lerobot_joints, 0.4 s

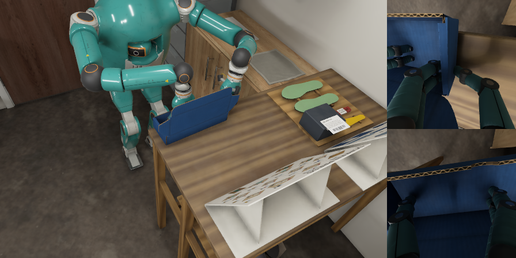R joints 109 40 -66 84 82 -94 -19, 569 -32 877, 11 0 -99, 8 100 1, 126, tips 0 -76 145, 12 74 147, -12 74 147. L joints 87 53 -39 91 81 -94 -40, 587 142 887, 12 -27 -96, 3 96 -27, 4, tips 0 10 142, 12 -11 144, -12 -11 145. Torso joints 386. Base. Camera 1224 -446 1716, -55 38 -74, 51 86 7
{"right_j1.pos": 108.6, "right_j2.pos": 39.5, "right_j3.pos": -66.1, "right_j4.pos": 83.8, "right_j5.pos": 81.8, "right_j6.pos": -93.6, "right_j7.pos": -18.5, "right_grip.pos": 100, "right_thumb_x.pos": 0.0, "right_thumb_y.pos": -75.6, "right_thumb_z.pos": 145.5, "right_index_x.pos": 11.5, "right_index_y.pos": 73.5, "right_index_z.pos": 146.7, "right_middle_x.pos": -11.5, "right_middle_y.pos": 73.9, "right_middle_z.pos": 146.9, "left_j1.pos": 87.4, "left_j2.pos": 53.2, "left_j3.pos": -38.8, "left_j4.pos": 90.7, "left_j5.pos": 80.7, "left_j6.pos": -93.7, "left_j7.pos": -39.8, "left_grip.pos": 3, "left_thumb_x.pos": 0.0, "left_thumb_y.pos": 10.3, "left_thumb_z.pos": 142.4, "left_index_x.pos": 11.5, "left_index_y.pos": -10.7, "left_index_z.pos": 144.1, "left_middle_x.pos": -11.5, "left_middle_y.pos": -10.5, "left_middle_z.pos": 144.6, "t1.pos": 385.7, "forward.pos": 0.0, "left.pos": 0.0, "turn_left.pos": 0.0}

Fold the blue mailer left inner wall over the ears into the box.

{"right_j1.pos": 108.2, "right_j2.pos": 39.3, "right_j3.pos": -66.7, "right_j4.pos": 83.6, "right_j5.pos": 81.4, "right_j6.pos": -93.4, "right_j7.pos": -18.5, "right_grip.pos": 93, "right_thumb_x.pos": 0.0, "right_thumb_y.pos": -69.8, "right_thumb_z.pos": 147.8, "right_index_x.pos": 11.5, "right_index_y.pos": 64.4, "right_index_z.pos": 150.5, "right_middle_x.pos": -11.5, "right_middle_y.pos": 73.2, "right_middle_z.pos": 147.1, "left_j1.pos": 91.0, "left_j2.pos": 51.4, "left_j3.pos": -42.4, "left_j4.pos": 90.0, "left_j5.pos": 77.6, "left_j6.pos": -97.7, "left_j7.pos": -36.8, "left_grip.pos": 0, "left_thumb_x.pos": 0.0, "left_thumb_y.pos": -8.4, "left_thumb_z.pos": 132.5, "left_index_x.pos": 11.5, "left_index_y.pos": 3.8, "left_index_z.pos": 138.2, "left_middle_x.pos": -11.5, "left_middle_y.pos": 5.0, "left_middle_z.pos": 137.1, "t1.pos": 385.4, "forward.pos": 0.0, "left.pos": 0.0, "turn_left.pos": 0.0}
